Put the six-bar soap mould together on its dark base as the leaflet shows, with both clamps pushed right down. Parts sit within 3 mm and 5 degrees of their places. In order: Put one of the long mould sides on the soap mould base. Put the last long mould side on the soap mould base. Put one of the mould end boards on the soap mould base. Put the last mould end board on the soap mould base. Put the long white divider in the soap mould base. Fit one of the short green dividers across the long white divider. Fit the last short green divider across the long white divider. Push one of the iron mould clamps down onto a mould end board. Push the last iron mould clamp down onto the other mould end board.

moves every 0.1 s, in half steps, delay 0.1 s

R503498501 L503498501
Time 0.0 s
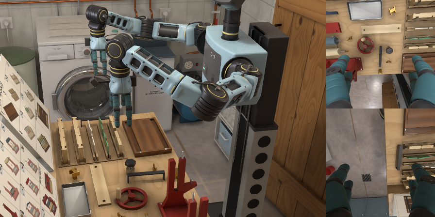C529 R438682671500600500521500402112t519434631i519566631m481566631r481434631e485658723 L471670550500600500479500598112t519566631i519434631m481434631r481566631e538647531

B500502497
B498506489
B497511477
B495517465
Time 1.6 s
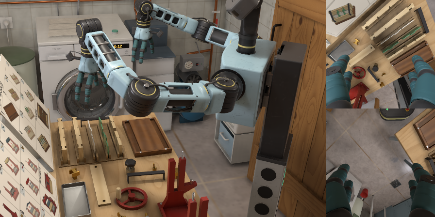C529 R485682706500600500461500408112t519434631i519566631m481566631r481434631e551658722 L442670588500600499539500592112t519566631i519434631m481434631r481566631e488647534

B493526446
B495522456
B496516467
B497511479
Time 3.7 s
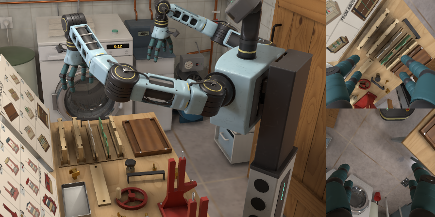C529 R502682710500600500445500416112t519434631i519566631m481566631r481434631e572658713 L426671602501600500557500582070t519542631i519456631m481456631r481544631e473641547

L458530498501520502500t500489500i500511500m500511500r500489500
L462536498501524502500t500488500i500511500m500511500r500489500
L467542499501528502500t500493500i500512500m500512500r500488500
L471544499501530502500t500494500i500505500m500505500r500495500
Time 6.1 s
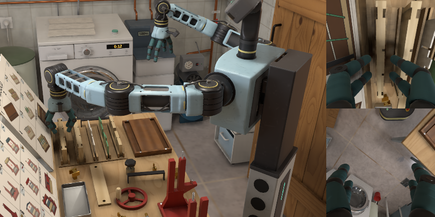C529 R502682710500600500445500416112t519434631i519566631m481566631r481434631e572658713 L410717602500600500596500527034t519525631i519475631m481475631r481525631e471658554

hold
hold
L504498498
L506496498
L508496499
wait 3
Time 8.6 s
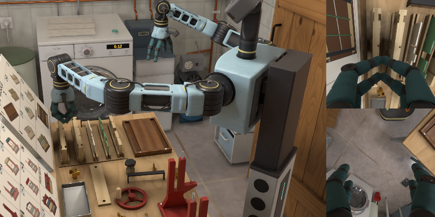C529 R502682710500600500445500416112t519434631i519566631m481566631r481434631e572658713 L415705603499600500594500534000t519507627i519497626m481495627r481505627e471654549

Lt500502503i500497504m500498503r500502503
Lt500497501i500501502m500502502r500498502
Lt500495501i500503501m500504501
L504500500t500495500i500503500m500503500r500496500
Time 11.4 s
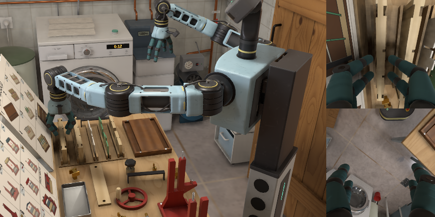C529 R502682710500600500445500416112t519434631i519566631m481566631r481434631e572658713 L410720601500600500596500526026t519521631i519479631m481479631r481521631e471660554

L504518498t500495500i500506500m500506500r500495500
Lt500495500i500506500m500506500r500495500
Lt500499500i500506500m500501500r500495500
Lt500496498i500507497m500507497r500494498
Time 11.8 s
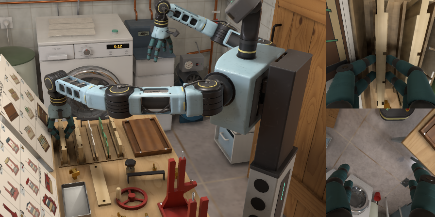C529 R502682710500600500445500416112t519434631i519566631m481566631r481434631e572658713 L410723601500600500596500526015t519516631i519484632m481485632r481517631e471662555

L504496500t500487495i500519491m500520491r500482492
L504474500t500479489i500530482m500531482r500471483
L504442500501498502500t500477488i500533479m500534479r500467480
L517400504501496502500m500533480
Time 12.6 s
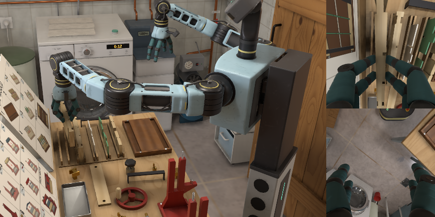C529 R502682710500600500445500416112t519434631i519566631m481566631r481434631e572658713 L417704604499600501592501538011t519514630i519486631m481486631r481514630e471655549

L611480528499400498500
L601494525499394498500
L594498524499392498500
L591498525501392497500e502496490
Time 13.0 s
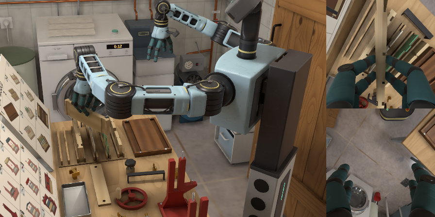C529 R502682710500600500445500416112t519434631i519566631m481566631r481434631e572658713 L436701608498600500557501582011t519514630i519486631m481486631r481514630e472654541

L590498523501392497500
L590498523500392496500
L590498523498392496500
L591498525499392498500
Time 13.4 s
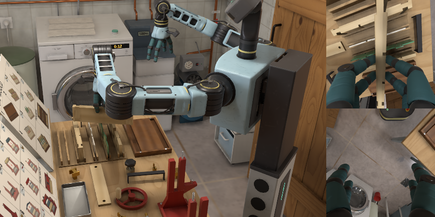C529 R502682710500600500445500416112t519434631i519566631m481566631r481434631e572658713 L450701612499600499497501600011t519514630i519486631m481486631r481514630e473653539

L591500525499392498500
L591500525501392497500
L590500523501392497500
L590502523501392497500e497496523
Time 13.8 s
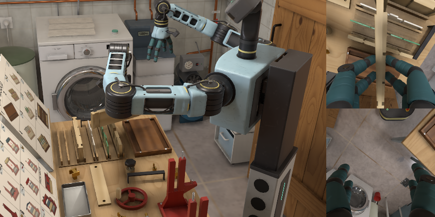C529 R502682710500600500445500416112t519434631i519566631m481566631r481434631e572658713 L467701617500600499432500573011t519514630i519486631m481486631r481514630e472653541

L590504523498392496500e496490528
L592508525498392496500e496492532
L597512525499392498500
L610526530501398497500
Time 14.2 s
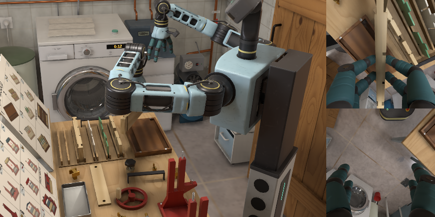C529 R502682710500600500445500416112t519434631i519566631m481566631r481434631e572658713 L480702621501600499404501526011t519514630i519486631m481486631r481514630e472652545

L619542531501408497500
L607560527501434497500
L584570519501460497500
L550564512501482497500
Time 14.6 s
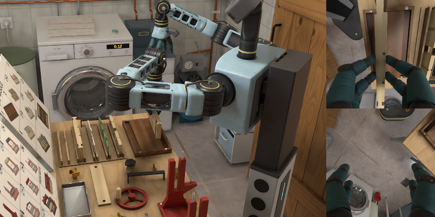C529 R502682710500600500445500416112t519434631i519566631m481566631r481434631e572658713 L500711626501600500403501476011t519514630i519486631m481486631r481514630e471655555

L526550505
L511528500
hold
hold
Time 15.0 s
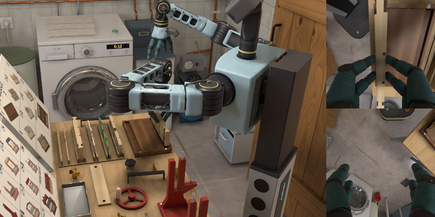C529 R502682710500600500445500416112t519434631i519566631m481566631r481434631e572658713 L503718627502600500404502473011t519514630i519486631m481486631r481514630e471658557

L502500499
Lt500480490i500533479m500533479
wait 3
L499498498
hold
hold
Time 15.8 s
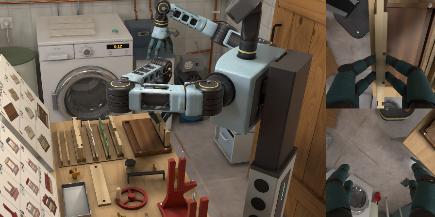C529 R502682710500600500445500416112t519434631i519566631m481566631r481434631e572658713 L503718627502600500404502473011t519514630i519486631m481486631r481514630e471659557

hold
hold
L501500497497500499500
L501502497496502500500
L501506497496502500500
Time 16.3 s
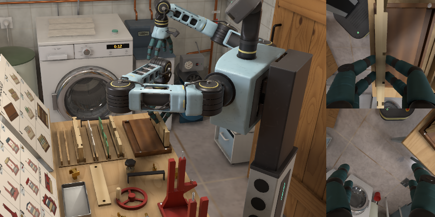C529 R502682710500600500445500416112t519434631i519566631m481566631r481434631e572658713 L503718627502600500404502473011t519514630i519486631m481486631r481514630e471659557

L502508499
L501506502
L502506504
L501506502
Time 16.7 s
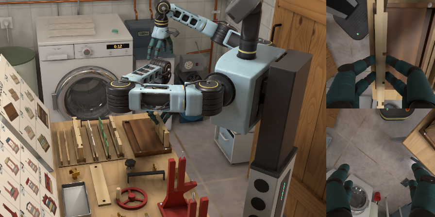C529 R502682710500600500445500416112t519434631i519566631m481566631r481434631e572658713 L503719627502600498404501474011t519514630i519486631m481486631r481514630e471659558

L502508499503500501500
L500508496
L502510495504500500500
L502508495
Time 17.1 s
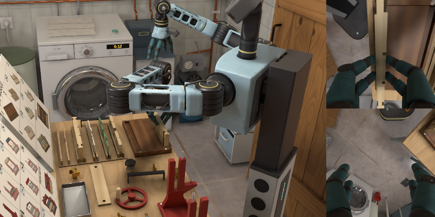C529 R502682710500600500445500416112t519434631i519566631m481566631r481434631e572658713 L503721627502600499404501474011t519514630i519486631m481486631r481514630e471660558

L502508495
hold
hold
hold
hold
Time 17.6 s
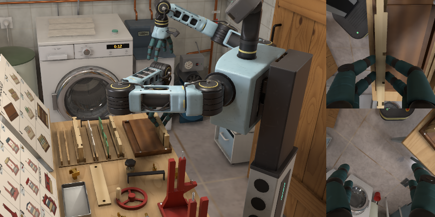C529 R502682710500600500445500416112t519434631i519566631m481566631r481434631e572658713 L503722627502600500404502474011t519514630i519486631m481486631r481514630e471660557

Lt500490496i500519491m500518491r500483492
L501500497t501500500i500500501m500500501r500501500
L501498497t500502500i500498500m500498500r500502500
L501494497t500504500i500496500m500496500r500504500
L501472497t500510500i500489499m500490499r500509500
L494448496t500511500i500489499m500488499r500510500
L455448486t500507501i500492500m500492500r500507501
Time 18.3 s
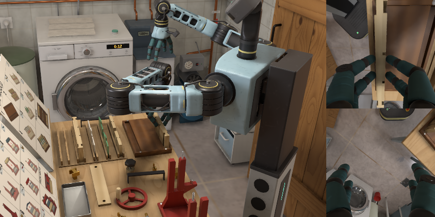C529 R502682710500600500445500416112t519434631i519566631m481566631r481434631e572658713 L503721627502600500404502474021t519519630i519482631m481482631r481519631e471660557

L409464473i500497500r500503500
L369484461
L352494455
L346498453499500503500m500501500
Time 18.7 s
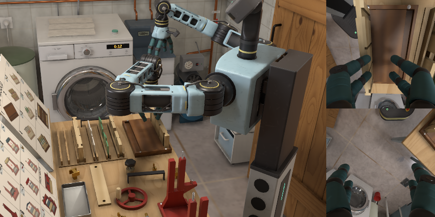C529 R502682710500600500445500416112t519434631i519566631m481566631r481434631e572658713 L487714623502600500404502474036t519526631i519474631m481474631r481525631e471657546

L345500454e506492456
L345500454
L345500454500498504500
L345500454
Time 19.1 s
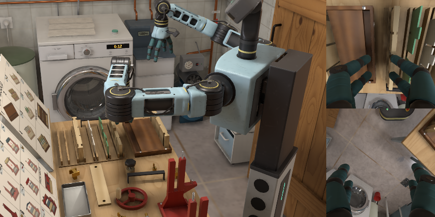C529 R502682710500600500445500416112t519434631i519566631m481566631r481434631e572658713 L464714616503600500404502474036t519526631i519474631m481474631r481525631e472656540

L346502453
L357504458500500504500
L374508463
L409512473
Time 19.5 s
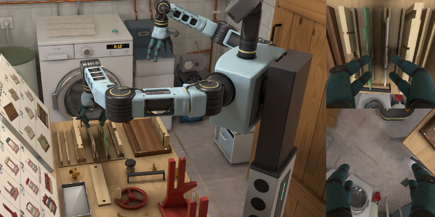C529 R502682710500600500445500416112t519434631i519566631m481566631r481434631e572658713 L437714609502600500404502473036t519526631i519474631m481475631r481525631e472657541

L442516481
L472512490
hold
hold
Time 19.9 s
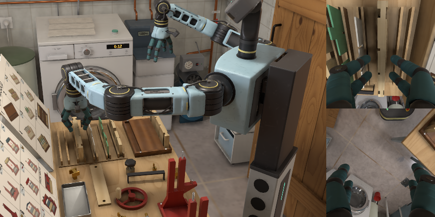C529 R502682710500600500445500416112t519434631i519566631m481566631r481434631e572658713 L424716605501600500404501473036t519526631i519474631m481475631r481525631e472658544

L502500499
hold
hold
L503510501t500495500i500505500m500505500r500496500
L504522500
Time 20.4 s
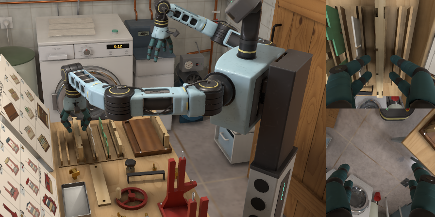C529 R502682710500600500445500416112t519434631i519566631m481566631r481434631e572658713 L424717605500600500404500473036t519526631i519474631m481475631r481525631e472658545

L504532500t500495500i500505500m500505500r500496500
L504534498t500494500i500505500m500505500r500496500
L502528499t500495500i500505500m500505500r500496500
L502520499t500495500i500505500m500505500r500496500
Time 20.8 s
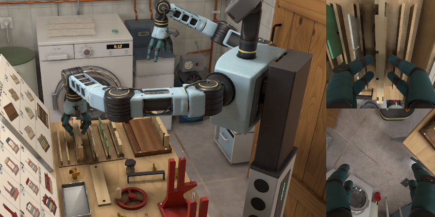C529 R502682710500600500445500416112t519434631i519566631m481566631r481434631e572658713 L424722605500600500404500473024t519520631i519479631m481480631r481521631e472660545

Lt500494500i500505500m500505500r500496500
Lt500495500i500505500m500505500r500496500
Lt500499500i500501500m500500499r500496501
L502496499t500500499m500500499r500496500
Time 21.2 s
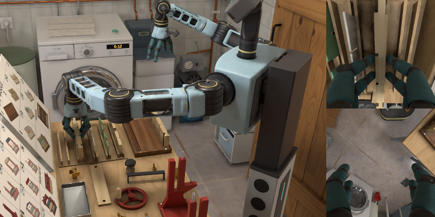C529 R502682710500600500445500416112t519434631i519566631m481566631r481434631e572658713 L424724605500600500404500473015t519515632i519484631m481484631r481517631e472661545

L502476499t500497499i500502499m500503499r500499500
L502448499t500488496i500516494m500516495r500488495
L507408501t500480491i500528486m500528487r500476487
L519382503t500476487i500535479m500535480r500468480
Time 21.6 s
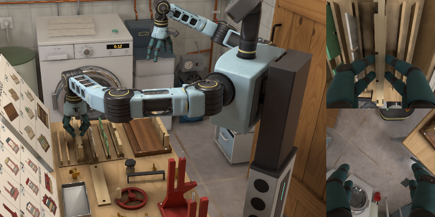C529 R502682710500600500445500416112t519434631i519566631m481566631r481434631e572658713 L424721605500600500404500473014t519514631i519484631m481484631r481515631e472659545

L558396515t500483490i500526484m500525484r500475484
L599424526t500502503i500497504m500497504r500503504
L609460528m500497504e504482479
L576482521t500501503i500498503m500498503r500502503
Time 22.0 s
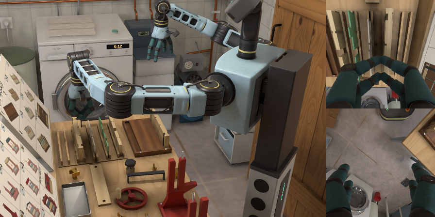C529 R502682710500600500445500416112t519434631i519566631m481566631r481434631e572658713 L431704607499600500404500473000t519505628i519495628m481495628r481506628e472654541

L536494509t500497501i500503501m500502501r500498501
Lm500503500r500496500
Lt500493496i500511495m500511495r500489495
L502498499500500500500t500492496i500513494m500513494r500487494
